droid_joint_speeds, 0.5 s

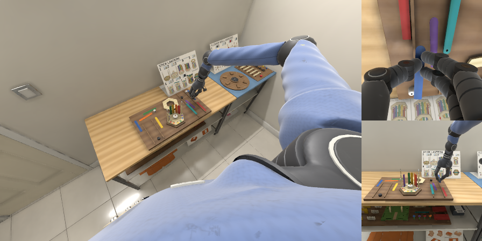R joints 81 51 -106 82 -56 3 20, 844 -411 95, 11 18 -98, -22 96 15, 0, tips 0 -11 177, 15 8 178, -15 8 178. Torso joints 863. Base. Head -20 55. Camera 126 -32 887, 53 -19 -82, -34 -94 0

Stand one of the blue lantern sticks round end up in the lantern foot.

[-0.50, 0.49, 0.39, 0.49, 0.85, 0.18, 1.06, 1.00, 0.000, 0.000, 0.000, 0.000, 0.000, 0.000, 0.000, 0.000, 0.000, -0.002, 0.000, 0.000, 0.003, 0.00, 0.00]
